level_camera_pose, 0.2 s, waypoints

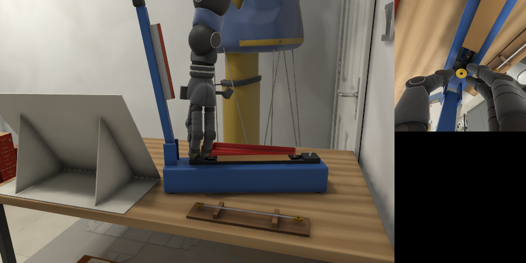R -14 246 739, -12 99 -3, 26 0 -97, 25, tips 0 -25 176, 15 23 178, -15 23 178. Base. Camera 356, -1 27 96, 100 4 0
R497562435488599497526500403025t500500500i500500500m500500500 B500500500

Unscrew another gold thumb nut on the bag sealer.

R497562435487599501485499401021t500504500i500496500m500496500
